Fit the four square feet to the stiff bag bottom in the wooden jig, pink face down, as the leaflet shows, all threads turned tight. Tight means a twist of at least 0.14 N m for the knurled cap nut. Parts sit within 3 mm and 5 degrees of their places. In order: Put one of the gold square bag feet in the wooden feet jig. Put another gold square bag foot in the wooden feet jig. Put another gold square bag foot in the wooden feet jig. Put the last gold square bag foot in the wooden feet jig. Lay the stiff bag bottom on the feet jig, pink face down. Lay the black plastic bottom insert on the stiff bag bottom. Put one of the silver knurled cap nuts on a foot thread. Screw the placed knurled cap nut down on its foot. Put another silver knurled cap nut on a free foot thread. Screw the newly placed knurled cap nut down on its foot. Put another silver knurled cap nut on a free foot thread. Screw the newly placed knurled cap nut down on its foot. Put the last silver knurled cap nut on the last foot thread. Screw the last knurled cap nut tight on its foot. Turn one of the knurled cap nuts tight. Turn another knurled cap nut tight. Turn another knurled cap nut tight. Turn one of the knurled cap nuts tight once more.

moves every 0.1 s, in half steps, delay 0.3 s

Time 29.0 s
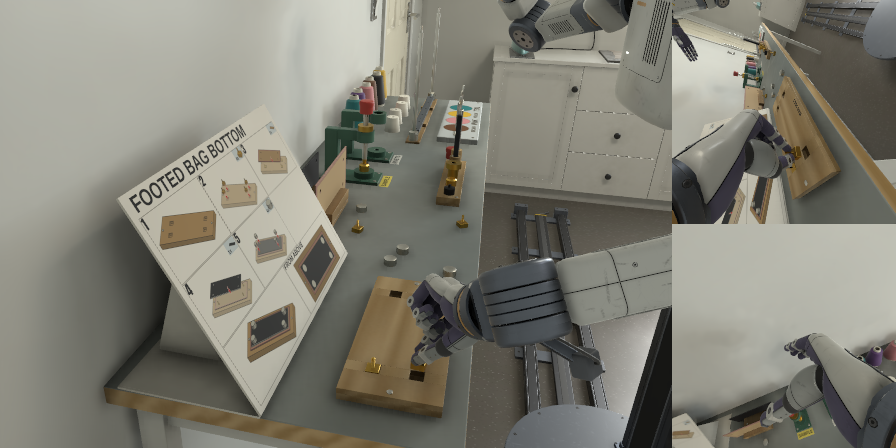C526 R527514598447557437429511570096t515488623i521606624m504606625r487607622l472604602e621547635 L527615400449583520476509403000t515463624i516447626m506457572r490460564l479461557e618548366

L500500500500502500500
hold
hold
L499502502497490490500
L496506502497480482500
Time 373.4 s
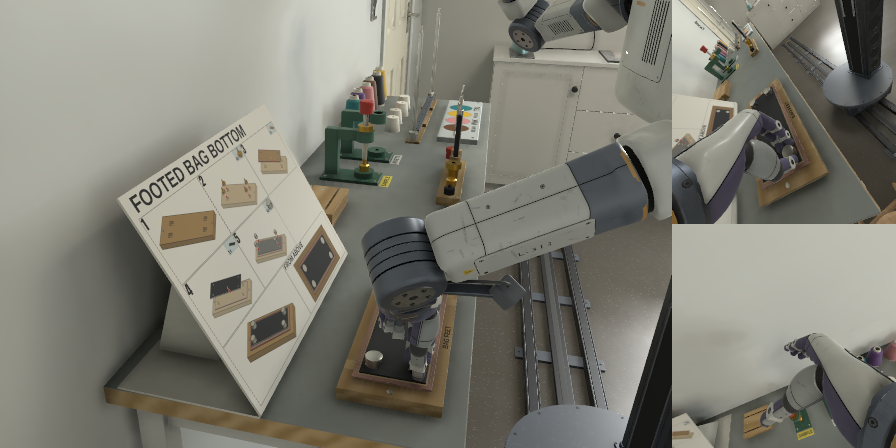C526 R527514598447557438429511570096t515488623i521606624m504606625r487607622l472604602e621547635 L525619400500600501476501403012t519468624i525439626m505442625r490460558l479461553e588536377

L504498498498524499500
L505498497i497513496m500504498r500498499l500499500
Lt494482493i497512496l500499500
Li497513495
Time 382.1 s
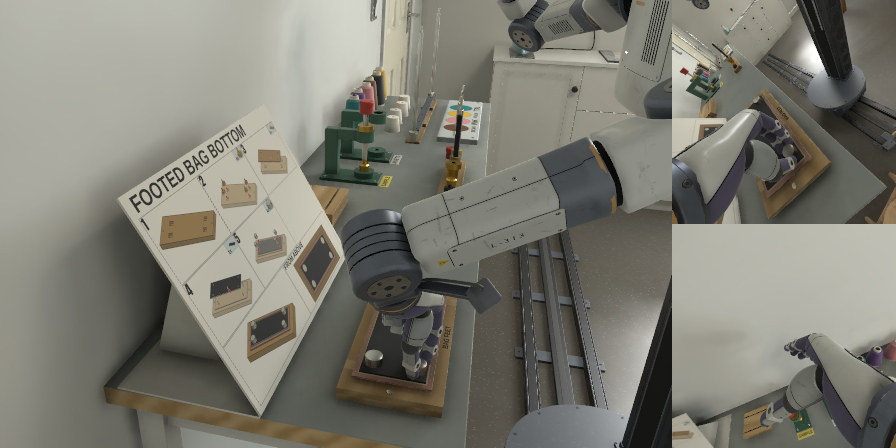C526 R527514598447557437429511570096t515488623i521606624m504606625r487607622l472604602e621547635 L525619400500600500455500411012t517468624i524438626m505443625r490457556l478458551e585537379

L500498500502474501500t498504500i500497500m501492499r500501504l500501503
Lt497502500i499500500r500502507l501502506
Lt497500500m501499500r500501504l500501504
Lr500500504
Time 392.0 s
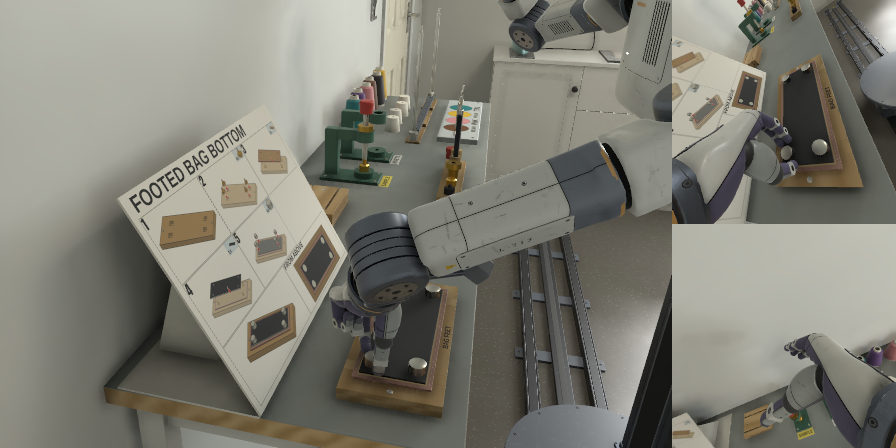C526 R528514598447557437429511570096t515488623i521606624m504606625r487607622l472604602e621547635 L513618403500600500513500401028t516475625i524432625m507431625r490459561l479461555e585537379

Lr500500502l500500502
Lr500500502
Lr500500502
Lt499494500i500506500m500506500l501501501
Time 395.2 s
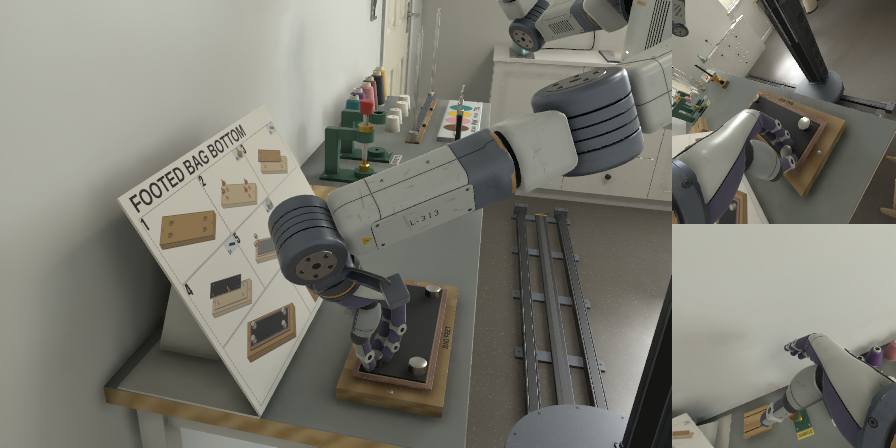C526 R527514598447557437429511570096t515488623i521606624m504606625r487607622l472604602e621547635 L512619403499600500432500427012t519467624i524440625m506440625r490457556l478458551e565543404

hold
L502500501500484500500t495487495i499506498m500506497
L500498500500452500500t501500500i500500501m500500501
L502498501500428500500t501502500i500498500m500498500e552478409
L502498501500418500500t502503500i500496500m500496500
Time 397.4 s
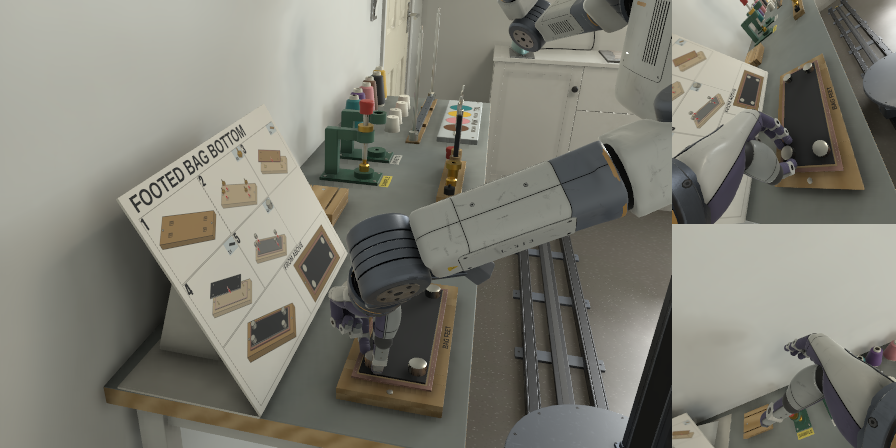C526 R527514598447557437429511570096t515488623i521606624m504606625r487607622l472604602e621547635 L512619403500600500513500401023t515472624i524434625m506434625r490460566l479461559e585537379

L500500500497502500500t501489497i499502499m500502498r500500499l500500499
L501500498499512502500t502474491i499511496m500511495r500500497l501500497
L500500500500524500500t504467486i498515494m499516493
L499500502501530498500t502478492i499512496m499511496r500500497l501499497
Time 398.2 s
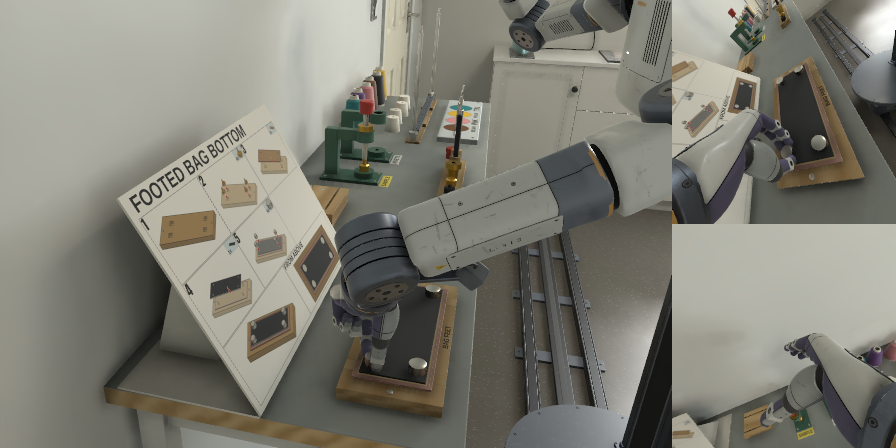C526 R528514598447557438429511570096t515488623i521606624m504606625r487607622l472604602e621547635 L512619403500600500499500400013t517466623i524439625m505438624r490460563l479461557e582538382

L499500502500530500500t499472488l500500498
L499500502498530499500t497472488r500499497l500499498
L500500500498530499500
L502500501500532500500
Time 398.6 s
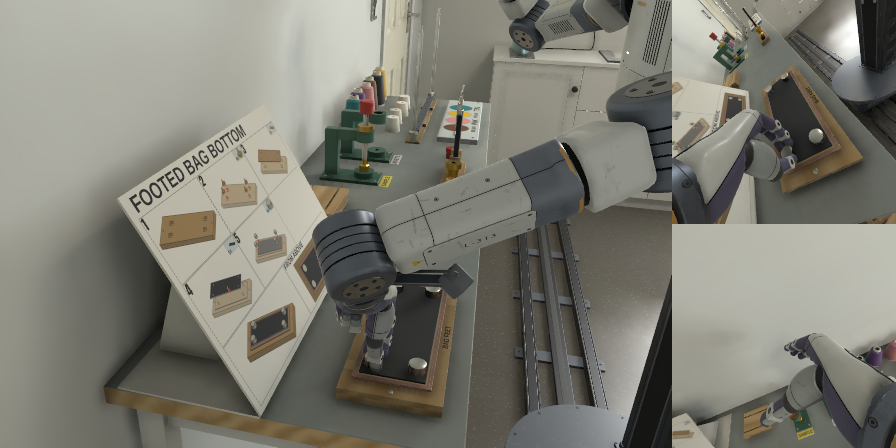C526 R528514598447557438429511570096t515488623i521606624m504606625r487607622l472604602e621547635 L512618403500600500478500402012t519466624i524440625m505439624r490460560l479460554e577540388

L502500501500532500500t494473488i497515494m501512494r499499499l500499499
L502500501500530500500
L502500501500528500500t492474488r499499499l500499499
L503500500498518499500
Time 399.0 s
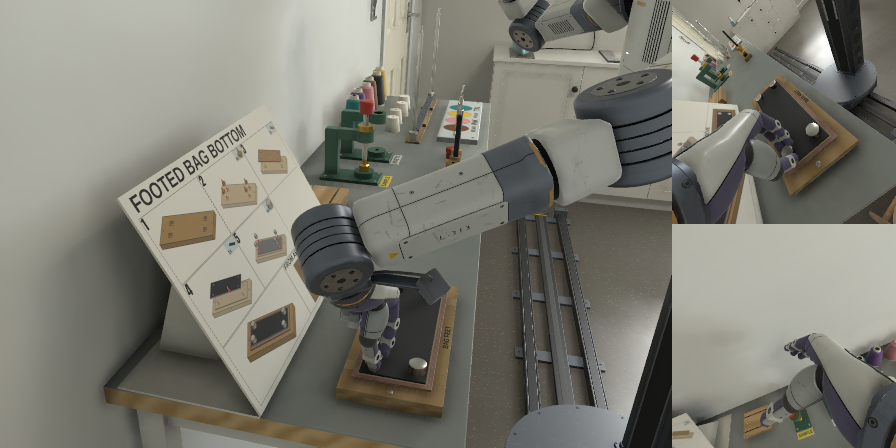C526 R527514598447557438429511570096t515488623i521606624m504606625r487607622l472604602e621547635 L512618403500600500457500409011t521466624i524439625m504440624r490459557l479459552e572542394

L503500500498508499500t490473488m501511495r500498499
hold
hold
L503500500498472499500t497480492i499512496m500508496e518488468
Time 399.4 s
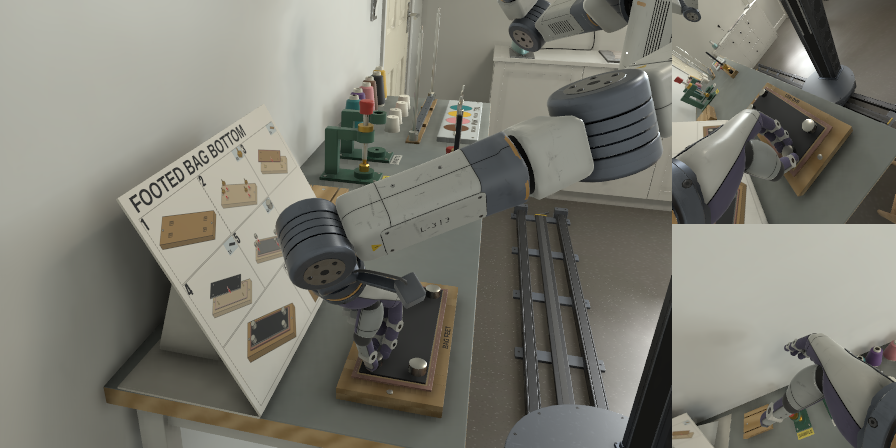C526 R527514598447557438429511570096t515488623i521606624m504606625r487607622l472604602e621547635 L512618403499600500442500418012t522466624i523438625m505441624r490458556l478458551e568543400

L503500500498444499500t497493498i500504499m500503499r500501500
L503500500500432500500t500501500i500499500m500499500
L501500498502430501500t500503500i499496500m500497500
L500500500502430501500t501504500i500494500m500496500e561482433
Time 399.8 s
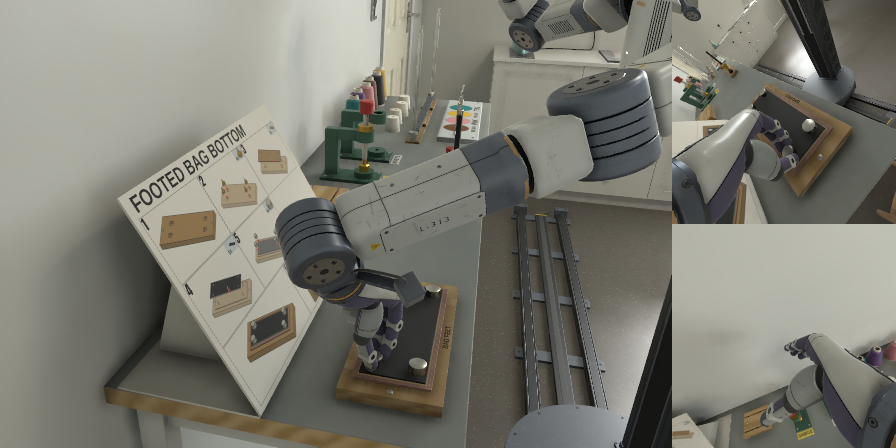C526 R527514598447557437429511570096t515488623i521606624m504606625r487607622l472604602e621547635 L512618403500600500447500415012t521467624i523439625m506440624r490457556l478458551e569542398

L500500500500432500500t498506500i500493500m500494500r500501504l500502504
L500498500500454500500t496505500i500497500l500501503
L500500500502480501500t496503500i500499500m501497500r500501507l501502506
Lt497501500r500501505l500500503
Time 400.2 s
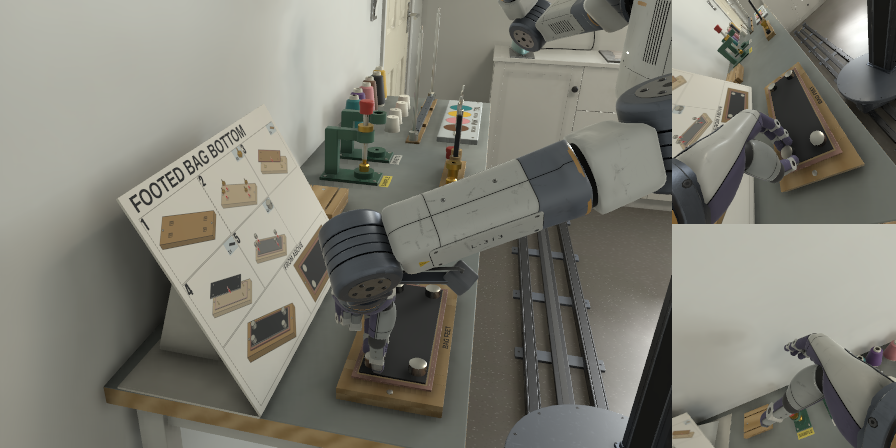C526 R528514598447557437429511570096t515488623i521606624m504606625r487607622l472604602e621547635 L512619403500600500487500401018t520469624i523436625m505437625r490458556l478458551e581539384

Lt498500500r500501505l500500503
Ll500500502
Lr500500502
hold
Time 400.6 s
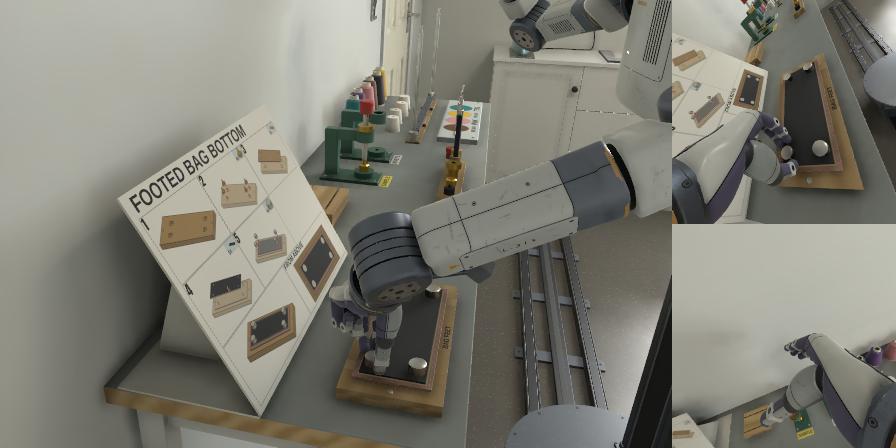C526 R528514598447557437429511570096t515488623i521606624m504606625r487607622l472604602e621547635 L512619403500600500514500401027t517474624i523432625m506432625r490459563l478460556e586537379

Ll501500501
L500500500
Lt499489500i500510500m500510500l501501501
Lt500494499i500502500m500502500
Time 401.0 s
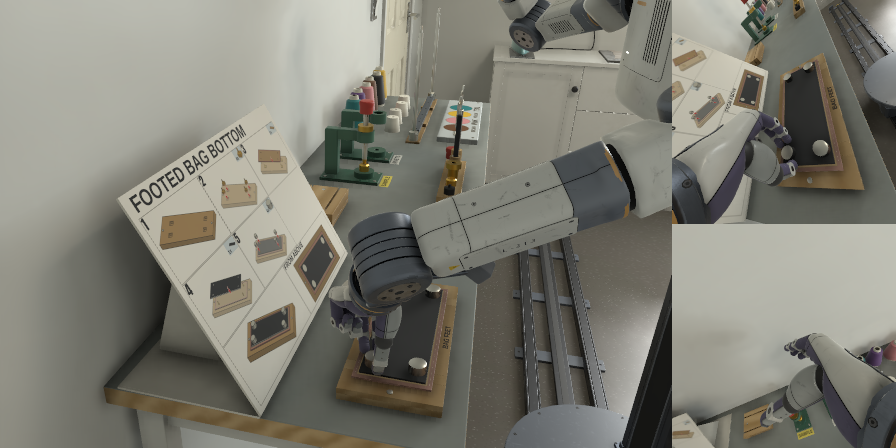C526 R528514598447557437429511570096t515488623i521606624m504606625r487607622l472604602e621547635 L512618403500600500514500401027t516474624i523432625m506432625r490460565l478460558e586537379

L502500501t500497500i500502500m500503500
Lt500497499i500501499m500501499
L502500501500502500500t501485496i499509498m500508498r500500498l500499498
L500500500t503473490i498514496m499513495r500500497l500500497
L500500500500508500500t504469487i498515495m499515493
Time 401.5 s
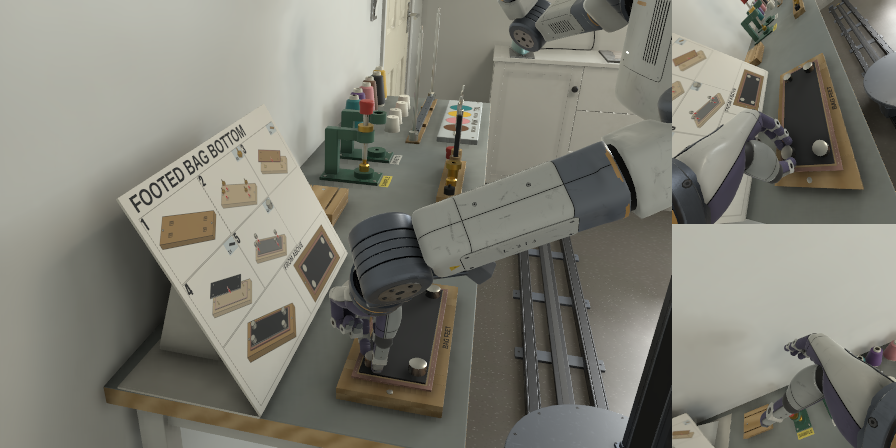C526 R528514598447557437429511570096t515488623i521606624m504606625r487607622l472604602e621547635 L512619403500600500514500401019t515470624i523436625m506436625r490460566l479461559e586537379

L500500500500518500500r500500497l501500498
L499498502500526500500m500515493r500500497l501499498
L499498502500530500500t501478492i498510497m500512495l501499498
L499498502500530500500t500477491r500500497l500500498
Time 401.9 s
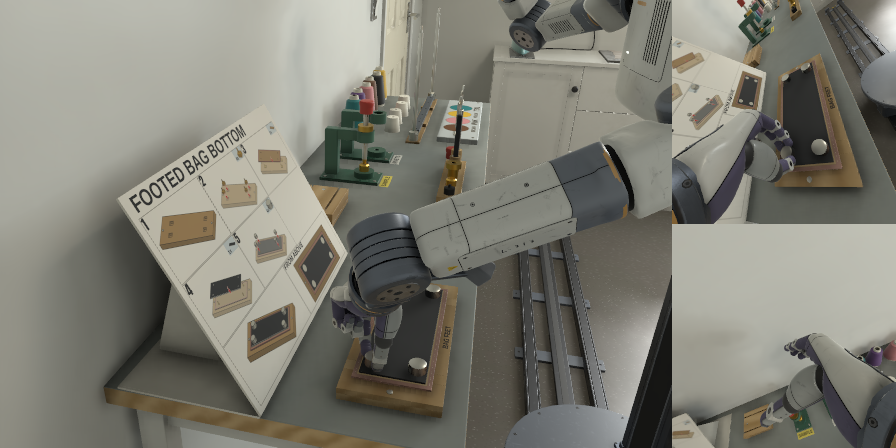C526 R528514598447557438429511570096t515488623i521606624m504606625r487607622l472604602e621547635 L513619403500600500510500400013t516467624i523440625m506438625r490460563l479461557e585538379

L502500501498530499500t499474489i498512496m499512495l500500498
L502500501498530499500t499472488i498514495m499513495r500499497l500500498
L500500500500530500500t499471487i498514494m499513494l500499498
L499498502500528500500m500513494r500499498
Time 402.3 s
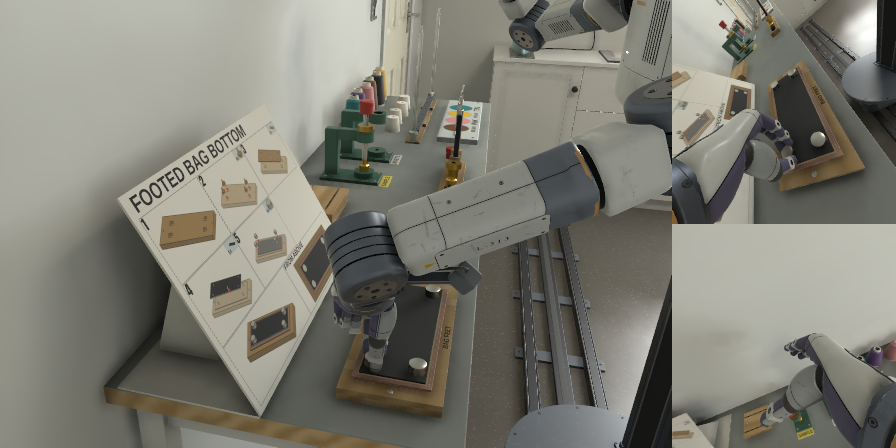C526 R527514598447557438429511570096t515488623i521606624m504606625r487607622l472604602e621547635 L512619403500600500489500401013t518467624i523439625m506439624r490460560l479460554e581539384

L499500502500528500500t498473488i497513495l500499499
L499498502500530500500t496473488r499499499l500499499
L502498501500530500500
L502498501498524499500
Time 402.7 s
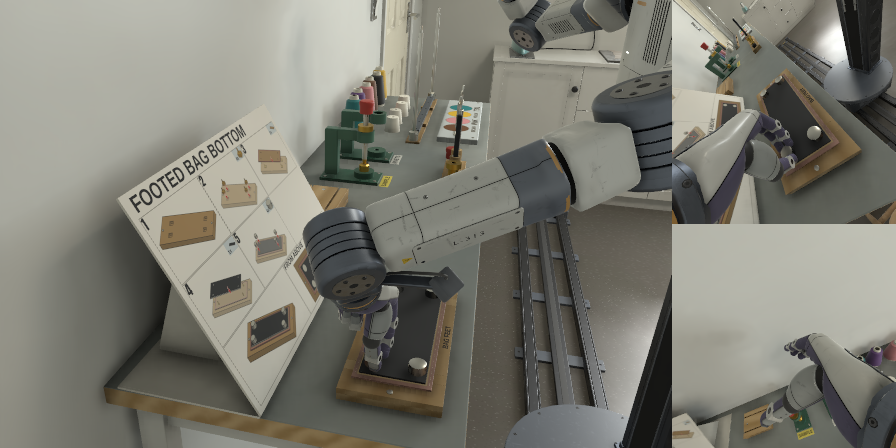C526 R527514598447557438429511570096t515488623i521606624m504606625r487607622l472604602e621547635 L512619403500600500469500405011t520466623i524440625m505440625r490459557l479459552e575541390

Lt493473488i498515494r500499499
L502500501500504500500
L502500501500502500500t491473488r500499499
hold
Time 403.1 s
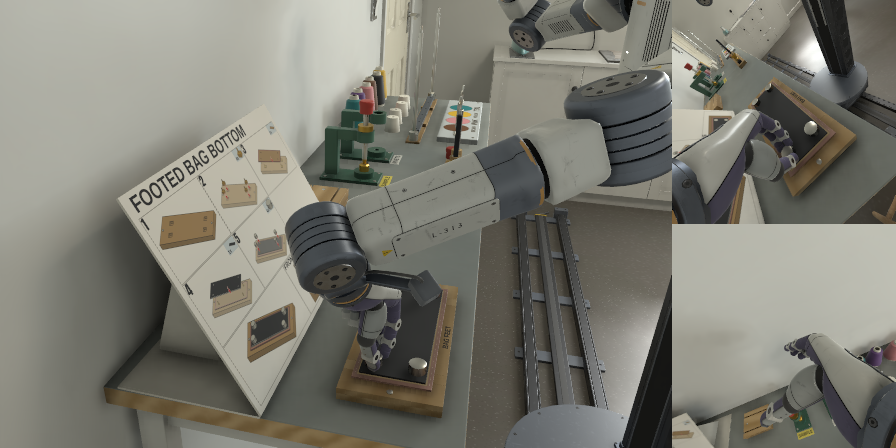C526 R527514598447557438429511570096t515488623i521606624m504606625r487607622l472604602e621547635 L512618403500600500452500412011t522466623i523439625m505440624r490458557l478458551e571542396

Lt490473488
L500500500500496500500t497480493i499511496m500509496e501492496
L500500500500466500500t497493498i500504499m500503499e524486463
L500500500500434500500t500501500i500499500m500499500
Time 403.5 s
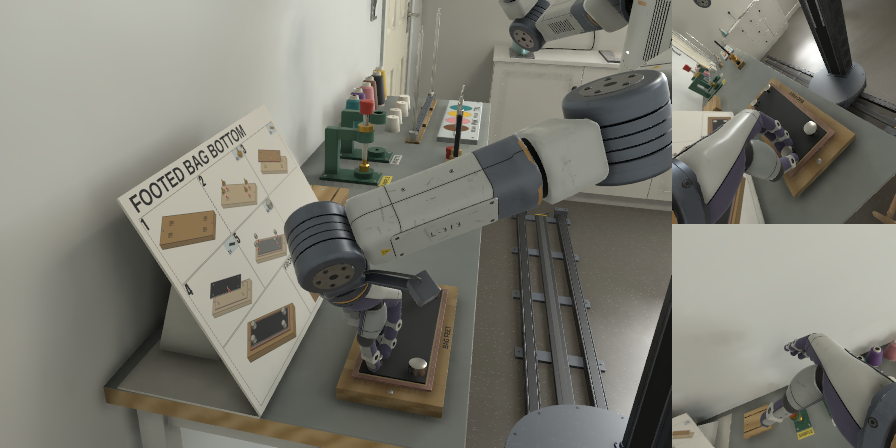C526 R528514598447557438429511570096t515488623i521606624m504606625r487607622l472604602e621547635 L512618403500600500452500412011t521466623i523440625m505440624r490457556l478458551e570542396

L501500498500416500500t500503500i499496500m500496500
L501500498502418501500t501504500i500494500m500495500e570480425
L500498500502446501500t498505500i500493500m501494500r500502504l500500503
L499498502500476500500t496505500i500496500r500501504l500501503
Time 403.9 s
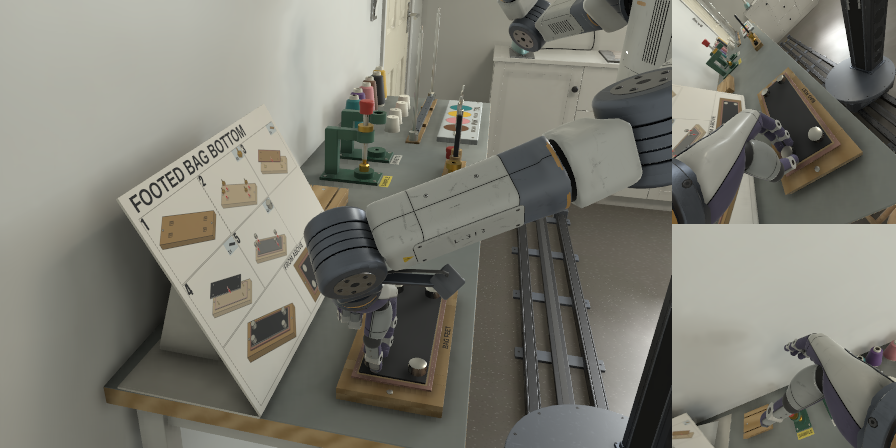C526 R527514598447557437429511570096t515488623i521606624m504606625r487607622l472604602e621547635 L512619403500600499481499402015t520469624i524439625m505438625r490457556l478458551e575540389

L499500502500494500500t495503500r500502507l501502506
hold
Lt498500500r500501505l500500503
Lr500500502l500500502
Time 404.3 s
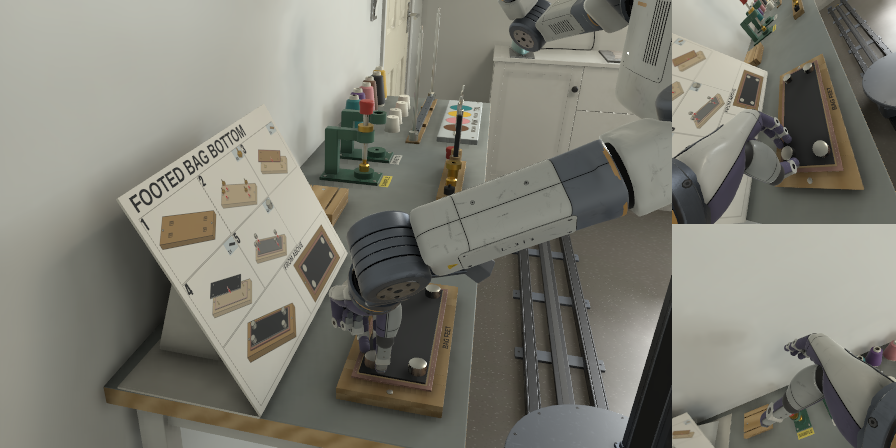C526 R528514598447557437429511570096t515488623i521606624m504606625r487607622l472604602e621547635 L512618403500600500514500401026t519473624i524432625m506432625r490459559l478459554e585537379

L500500500t499500500r500500502l500500502
hold
Lr500500501
hold
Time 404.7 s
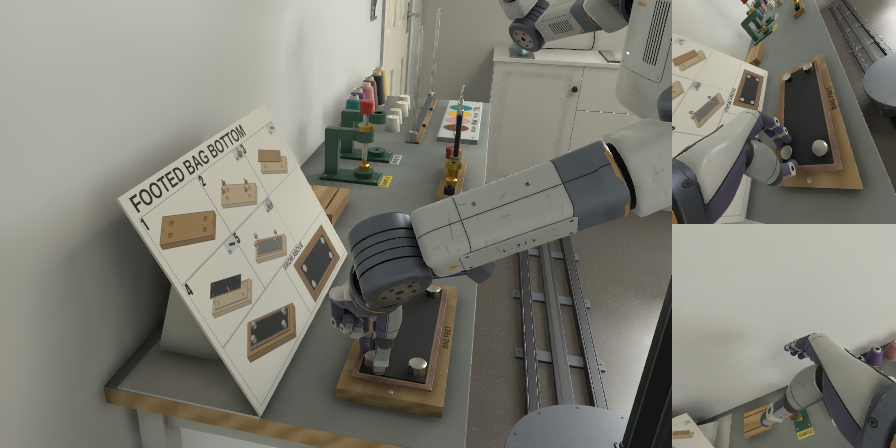C526 R528514598447557437429511570096t515488623i521606624m504606625r487607622l472604602e621547635 L513618403500600500514500401027t516474624i523432625m506432625r490460565l478460558e586537379

Lt500496500i500504500m500505500
Lt500490500i500510500m500511500
L499500502t500492501i500508501m500508501
Lt500493499i500502500m500502499r500500499
Lt501482493i499505497m500506496r500500497l501500498
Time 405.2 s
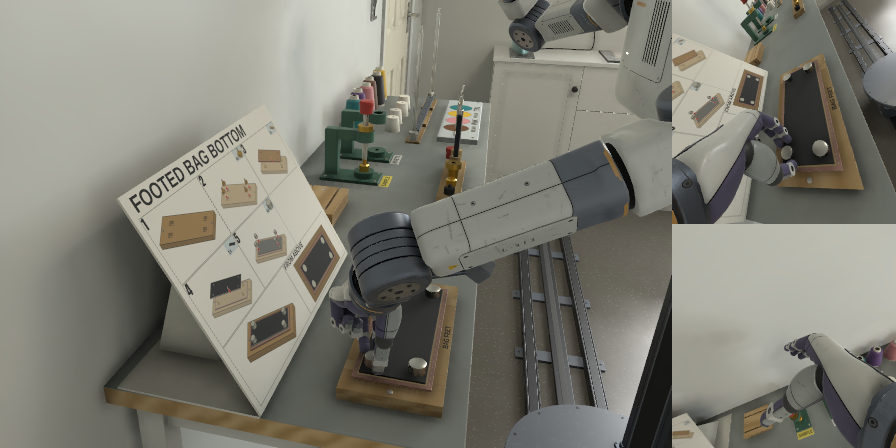C526 R528514598447557437429511570096t515488623i521606624m504606625r487607622l472604602e621547635 L513618403500600500514500401026t515473624i523433625m506432625r490460566l478460559e585537379

L500502500500502500500t503471487i498510495m500511493
L499502502500504500500i498511495r500500497l501500497
L500500503500514500500i498511496m499513494r500500497
L500498503500524500500l500500498
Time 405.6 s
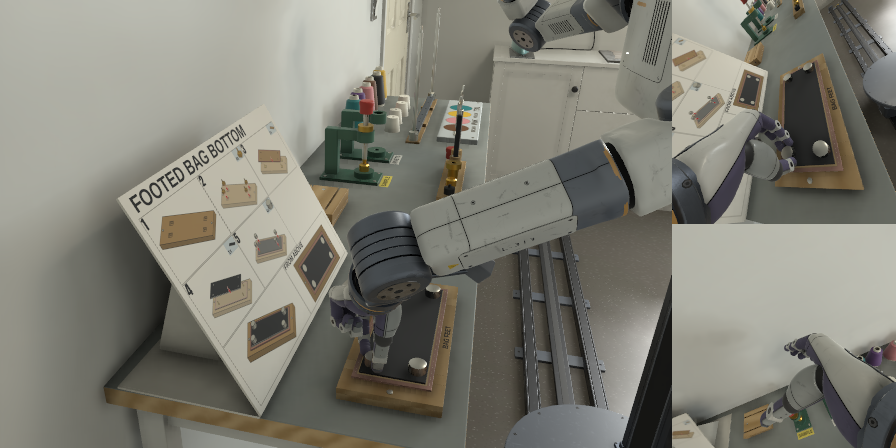C526 R528514598447557437429511570096t515488623i521606624m504606625r487607622l472604602e621547635 L513618403500600500514500401015t516468624i524438625m506438625r490460565l479460559e585537379

L499498504500528500500r500500497l500500498
L498498503500530500500l500500498
L499498504500530500500
L500498503500530500500t498474488r500499497l500499498
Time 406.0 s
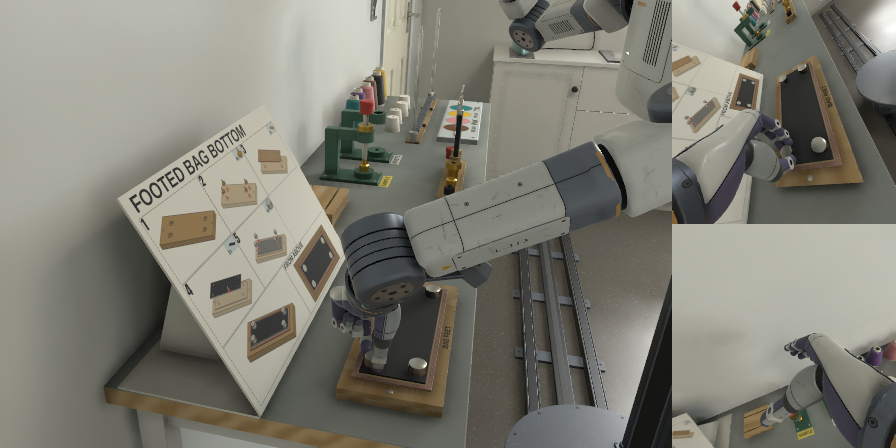C526 R528514598447557438429511570096t515488623i521606624m504606625r487607622l472604602e621547635 L513619403500600500505500400013t517466623i523439624m505438624r490460561l479460556e583538381

L500498503500530500500
L500498503501530498500
L500498503501532498500t496475489i498513496m501511495r500499499l500499498
L500498503500532500500
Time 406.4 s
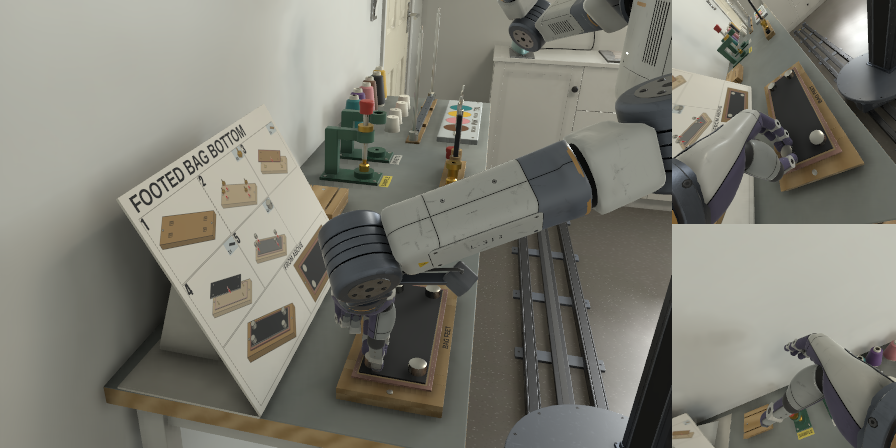C526 R527514598447557438429511570096t515488623i521606624m504606625r487607622l472604602e621547635 L512619403500600500484499401012t520466623i523438624m505439624r490460559l479460554e578540386

L500498503500530500500t494476489i498512495r500499499
L500498503500528500500
L500498503500518500500
Lt491476489r499499499
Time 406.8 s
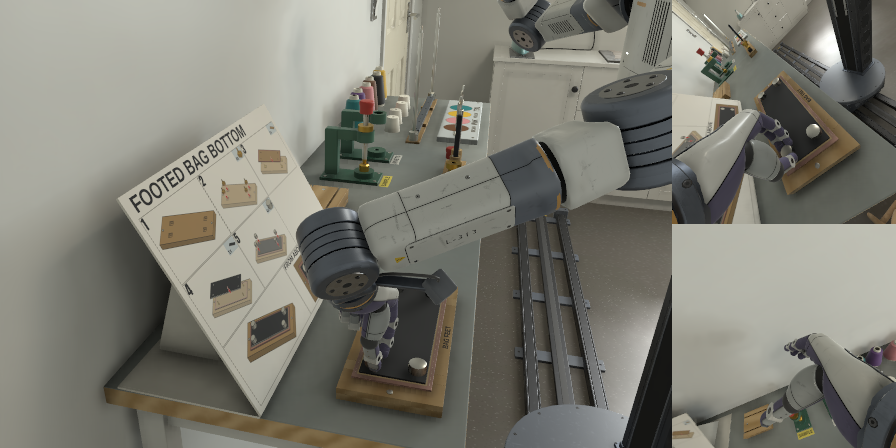C526 R527514598447557438429511570096t515488623i521606624m504606625r487607622l472604602e621547635 L512619403500600500463500407011t521465623i523438625m505439624r490459557l478459551e573541392

hold
hold
Lt495488495i500506498m500506497
Lt501500500i500499500m500501500r501500500
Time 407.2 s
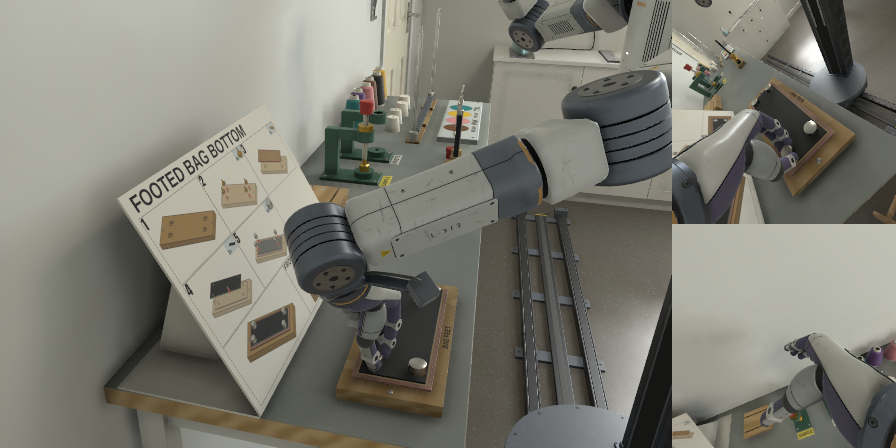C526 R527514598447557438429511570096t515488623i521606624m504606625r487607622l472604602e621547635 L512619403500600500452500412011t521465623i523438624m505439624r490458556l478458551e570542396

L500498503500502500500t500502500i500498500m500498500
Lt499504500i500495500m500496500
Lt498502500m500496500
L500500500i500499500
Li500502500
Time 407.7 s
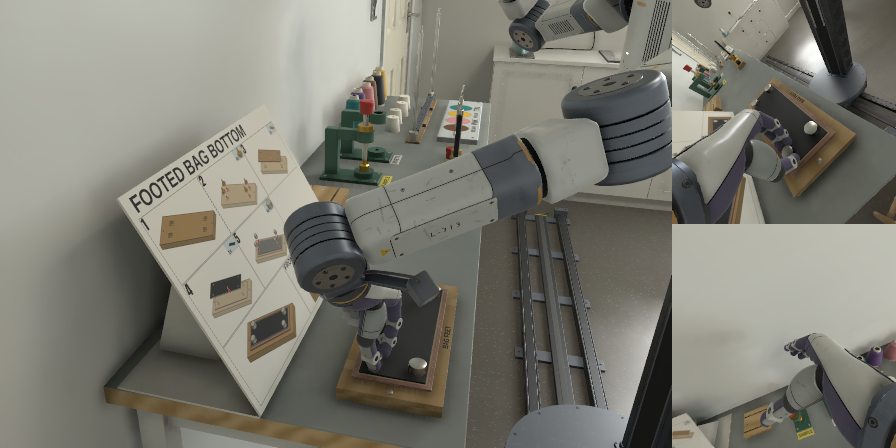C526 R528514598447557438429511570096t515488623i521606624m504606625r487607622l472604602e621547635 L512619403500600500452500412015t523468623i523437624m505439625r490458556l478458551e570542396

hold
hold
hold
L501494498t499500499
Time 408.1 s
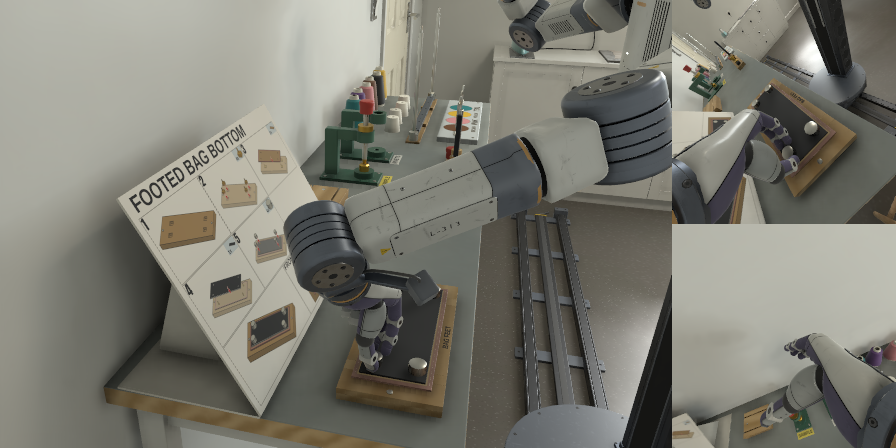C526 R528514598447557437429511570096t515488623i521606624m504606625r487607622l472604602e621547635 L512618403500600500451500413020t522470623i523435624m505435625r491458556l478458551e570542396

L503482500500498500500e504482485
L511476496500486500500
L526480490500466500500t498503501i500498501m500499500r499500503l500501501
L544488486500442500500t496503502i500497501m501498501r499501504l501502505
L554496484500422500500t496503502r500502507l500501504e611470396
